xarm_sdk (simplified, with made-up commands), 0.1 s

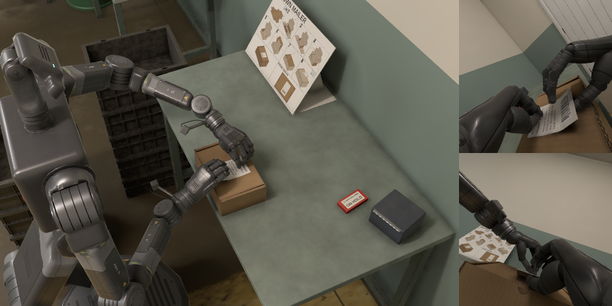R 440 -1 106, 82 40 -42, 47 -3 88, 23, tips 15 26 125, 21 64 125, 4 65 125, -13 65 122, -27 68 109. L 515 -1 91, 17 -47 -87, -28 82 -50, 0, tips 14 -48 122, 22 -51 126, 4 -51 125, -13 -51 122, -28 -69 109. Base. Camera 71 -1004 1415, 25 60 -76, 91 -41 -3
right.set_servo_cartesian([440.5, -0.6, 105.7, 115.2, -12.5, 110.5])
right.set_gripper_position(205)
right.move_thumb(14.8, 26.5, 124.8)
right.move_index(21.3, 64.3, 125.3)
right.move_middle(4.4, 65.0, 124.9)
right.move_ring(-12.7, 65.1, 121.8)
right.move_little(-27.3, 67.5, 109.4)
left.set_servo_cartesian([515.3, -1.1, 91.0, -150.0, 0.4, -161.3])
left.set_gripper_position(0)
left.move_thumb(13.7, -47.7, 121.6)
left.move_index(22.5, -50.5, 125.5)
left.move_middle(4.5, -51.1, 125.2)
left.move_ring(-12.6, -50.7, 121.6)
left.move_little(-27.8, -69.0, 109.2)
base.move(0.0, 0.0, 0.0)

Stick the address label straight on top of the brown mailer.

right.set_servo_cartesian([436.8, -0.2, 108.9, 115.1, -12.5, 110.5])
right.set_gripper_position(208)
right.move_thumb(15.8, 26.7, 125.4)
right.move_index(21.3, 64.4, 125.3)
right.move_middle(4.4, 65.1, 124.9)
right.move_ring(-12.6, 64.4, 121.7)
right.move_little(-27.0, 67.1, 109.4)
left.set_servo_cartesian([514.8, -1.4, 88.0, -150.3, 0.2, -161.4])
left.move_thumb(17.0, -57.3, 117.7)
left.move_index(20.5, -41.1, 121.6)
left.move_middle(4.8, -45.6, 122.6)
left.move_ring(-12.6, -50.9, 121.7)
left.move_little(-27.6, -68.5, 109.2)
